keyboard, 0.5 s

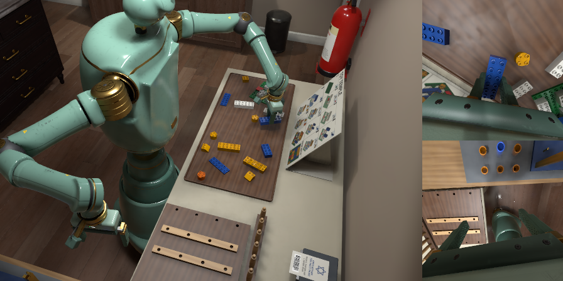R -273 866 458, 0 100 0, -99 0 11, 110. L 292 1026 1145, 1 100 1, -19 -1 98, 31. Base. Camera 1091, 2 72 70, 100 -2 0

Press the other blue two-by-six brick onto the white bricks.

L> d6 r12 w92 e21 x31
